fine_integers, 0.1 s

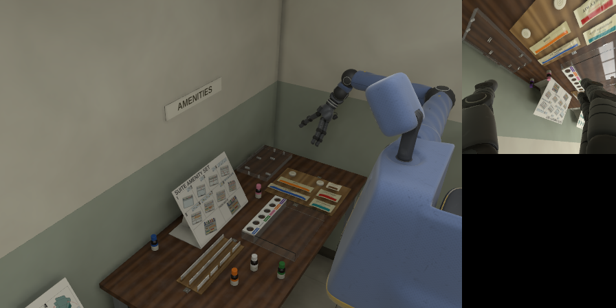R 642 -783 313, 41 40 -82, -74 67 -5, 152, tips 0 -92 177, 15 90 178, -15 90 178. Base. Camera -95 1083 1365, 47 -72 -52, -84 -55 0
64172,-78289,31307,-10608,23304,2688,15230,0,-9179,17670,1517,9017,17821,-1517,9016,17822,0,0,0

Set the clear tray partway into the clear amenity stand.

65215,-77047,28684,-11391,23354,2712,15230,0,-9174,17672,1517,9011,17824,-1517,9011,17824,0,1,-2
